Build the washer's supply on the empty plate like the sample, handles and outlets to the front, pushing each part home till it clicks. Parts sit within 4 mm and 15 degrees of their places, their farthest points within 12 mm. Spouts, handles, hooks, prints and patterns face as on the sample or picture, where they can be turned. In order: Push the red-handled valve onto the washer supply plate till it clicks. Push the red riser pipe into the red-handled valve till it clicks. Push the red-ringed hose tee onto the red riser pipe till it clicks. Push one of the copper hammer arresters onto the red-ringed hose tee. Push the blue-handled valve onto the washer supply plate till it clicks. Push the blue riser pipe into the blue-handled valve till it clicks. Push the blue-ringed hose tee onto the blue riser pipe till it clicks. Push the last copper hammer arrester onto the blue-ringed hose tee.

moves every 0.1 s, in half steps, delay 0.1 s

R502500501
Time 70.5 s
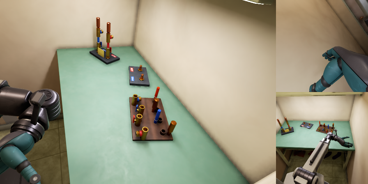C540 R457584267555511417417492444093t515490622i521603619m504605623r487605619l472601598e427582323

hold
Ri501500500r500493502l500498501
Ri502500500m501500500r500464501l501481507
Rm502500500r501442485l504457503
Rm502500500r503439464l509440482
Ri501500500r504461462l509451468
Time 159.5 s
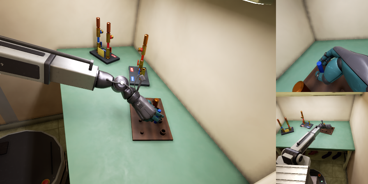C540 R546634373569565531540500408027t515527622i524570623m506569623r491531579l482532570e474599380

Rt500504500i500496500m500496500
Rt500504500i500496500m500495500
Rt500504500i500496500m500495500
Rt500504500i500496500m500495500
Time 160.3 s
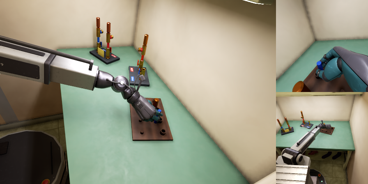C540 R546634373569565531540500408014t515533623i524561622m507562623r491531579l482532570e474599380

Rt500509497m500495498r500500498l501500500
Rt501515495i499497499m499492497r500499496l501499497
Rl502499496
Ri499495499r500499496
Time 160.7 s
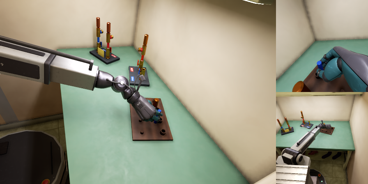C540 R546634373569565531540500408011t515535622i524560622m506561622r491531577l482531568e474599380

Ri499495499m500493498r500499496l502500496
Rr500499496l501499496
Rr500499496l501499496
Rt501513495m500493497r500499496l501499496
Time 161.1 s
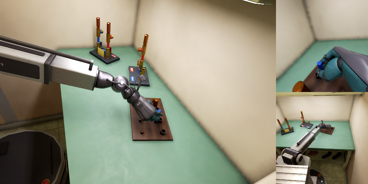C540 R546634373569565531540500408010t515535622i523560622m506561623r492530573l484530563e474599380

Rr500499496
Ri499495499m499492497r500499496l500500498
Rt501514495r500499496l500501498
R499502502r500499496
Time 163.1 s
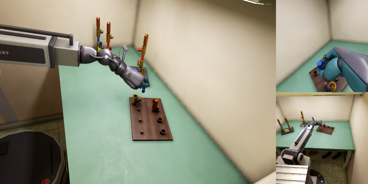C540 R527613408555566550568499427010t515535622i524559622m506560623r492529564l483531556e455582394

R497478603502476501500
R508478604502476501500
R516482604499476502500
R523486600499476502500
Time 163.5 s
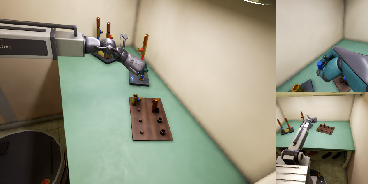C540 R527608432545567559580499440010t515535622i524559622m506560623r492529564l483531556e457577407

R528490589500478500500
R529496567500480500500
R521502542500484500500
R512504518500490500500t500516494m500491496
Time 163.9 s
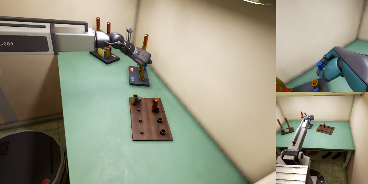C540 R532607449535568565588499453010t515535622i524559622m506560623r492529564l483531556e465575418

R505502504
hold
hold
R501502513
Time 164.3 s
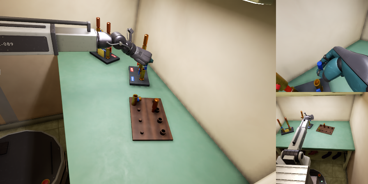C540 R532607451533568566590499456010t515535622i524559622m507560623r492529564l483531556e467576418

R499506525499500504500
R500510529
R500512529499500504500
R500514523
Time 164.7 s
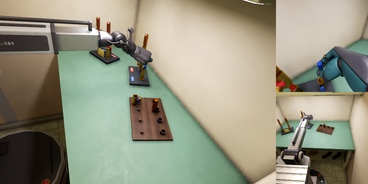C540 R532609456532569565590501456010t515535622i524559622m507560623r492529564l483531556e467576422

R501514513499500502500m499490495
R501512504
R500510500
R501512498
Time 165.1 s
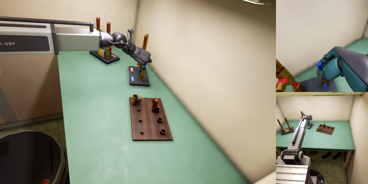C540 R532611458531570565590502456010t515535622i524559622m507560623r492529564l483531556e468578426

R501516498
hold
hold
R502500501
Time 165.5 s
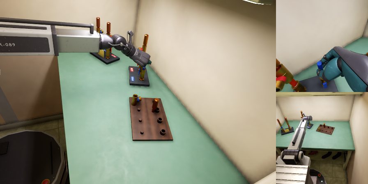C540 R532614458531570565590502456010t515535622i524559622m507560623r492529564l483531556e468580425

hold
R502502499t502520492i498494499m498489495
R501508498t503529485i498489496m498484491l501500502
R501512498t504531484i498487496m498483491l501500501
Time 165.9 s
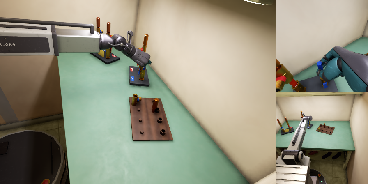C540 R532614458531570565590502456010t515535622i523559622m506560623r492529564l483531556e468580426

R502514501502500499500t504532484i498486495m499482491
R502512501
R501510498
R501510498
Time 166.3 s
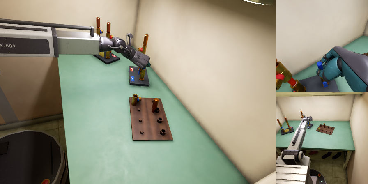C540 R532617459531569566590502456008t516535622i523557622m503557621r492529564l483531556e468583425

R500514500t502533483i498488496
R502520501
R502526501
R502532501t503533483m502486494
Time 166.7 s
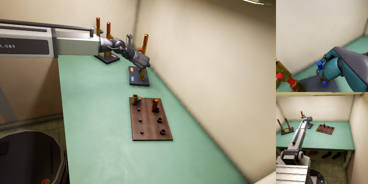C540 R532617458532568566590501456007t518535622i524558622m503557621r492529564l483531556e468584425

R501534502
R503536503
hold
hold
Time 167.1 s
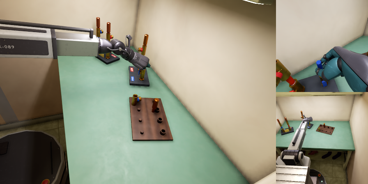C540 R531618458532568566590500456007t520535622i525558622m505557621r492529564l483531556e468586425

R503524503t499531484m500487494
R503514503t499528487i497490497m500489496
R505506504499500504500t498525488i497491497m501490496
R503500503t499524489i497492497m501491496
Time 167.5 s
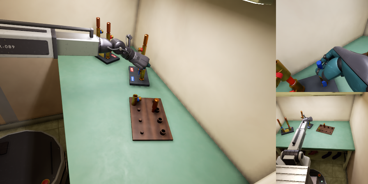C540 R531618458532568566590501456008t519535622i524558622m505557622r492529564l483531556e468585425

R503498503t499523490i498492498
R501496502t500522490i499494498m499491496
R502496501
Rt501522491
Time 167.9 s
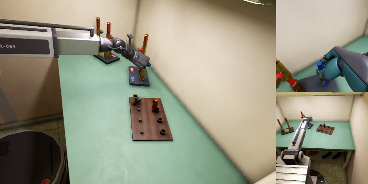C540 R531617458531569565590501456009t517534622i523558622m505558622r492529564l483531556e467583425

hold
Rt502521491i499495498
Rt502516494i499496499m500494498
R502500501t500506498i500499499m500498499r500500499
R502502501t500499500i500501500m500501500r500500501l501500500
R502504501r499500500l499500500
Ri500501500m500501500r500500499l499500500
R502502501t500500499m500501500r500500499l500500501
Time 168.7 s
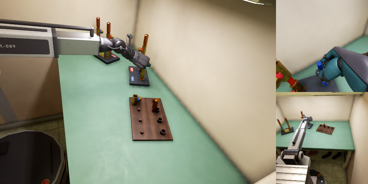C540 R532617458531569566590501456012t517532623i523559622m505559622r492529565l483531556e468584425

R502500501t500497499i500503500m500504500l501500500
Rt499493500i500507501m500509501r500500503l501500504
Rt498491500i500510501m501514501r499501506l500499506
Rt498491500i500511501m501513501l500500506
Rt499491499i500511500m501511500l499501509
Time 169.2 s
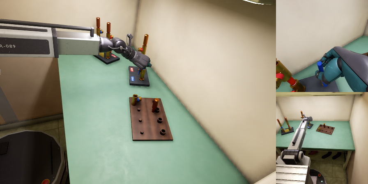C540 R532617459531569566590502456026t516526622i523566623m505568623r492529568l483531559e468583425

Rt499494500i500508500r500501503l500501506
Rm500502500r500501503l500501505
R501496498t500499500i500501500m500499500r500501503
R501478498t500499500i500501500m501500500r500501503l500501502
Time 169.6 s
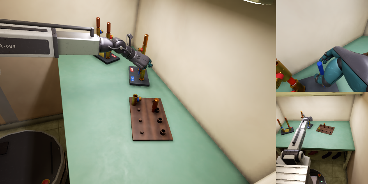C540 R532617459531569566590502456045t515518622i523577623m506578623r492530574l482531566e468583425

R501460498500502500500l500501502
R500460494498512501500m500501500r500500502l500501502
R495470488498522501500
R492484479498530501500
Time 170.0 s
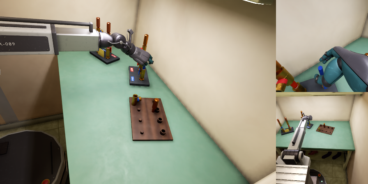C540 R531611458533569564588502452046t515517622i523577623m507578623r492531577l482532569e467577426

R489496468498534501500l500500501
R486504461498534501500
R486510456497536503500
R486514454495536503500
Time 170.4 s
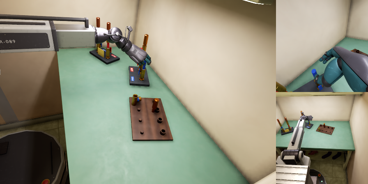C540 R529609451547571553574502433046t515517622i523577623m506578623r492531578l482533570e461575429

R487516452495536503500l501500501
R485518452497536503500
R485520452497536503500
R485520452497536503500
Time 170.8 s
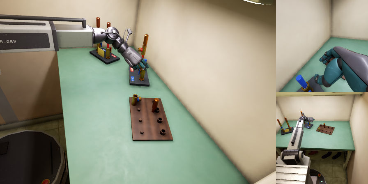C540 R526612440558573537553501415046t515517622i523577623m506578623r492531578l482532570e458577431

R485522450498536506500
R485524450498536506500
R485526450496536505500
R485526450498536506500
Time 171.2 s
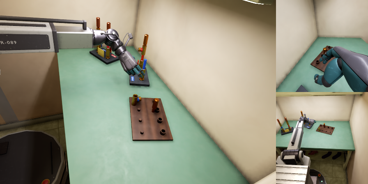C540 R522616428563575520528501404046t515517622i523577623m506578623r492531578l482532570e459580432

R487526451499536504500
R487526452499536504500
R488526455498536506500
R489526457498534506500
